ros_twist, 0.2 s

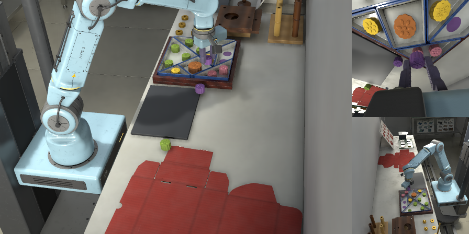R 477 216 91, 0 0 -100, 69 72 0, 27. Camera 694 -1077 942, -19 75 -64, 98 20 -6

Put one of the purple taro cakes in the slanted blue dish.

twist: {linear: {x: 0.109, y: 0.227, z: -0.002}, angular: {x: -0.03, y: -0.03, z: 0.60}}
gripper: {position: 0.027}
